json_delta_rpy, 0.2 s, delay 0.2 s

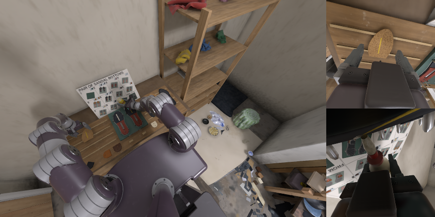R 647 -16 104, 78 61 -13, -60 79 9, 43. L 573 339 78, 0 1 -100, 1 -100 -1, 94. Base. Camera -4 -20 906, 41 -29 -86, -56 -83 1

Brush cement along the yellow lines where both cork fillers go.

{"right": {"position": {"x": -11.4, "y": 0.5, "z": 0.0}, "grip": 0.36}}
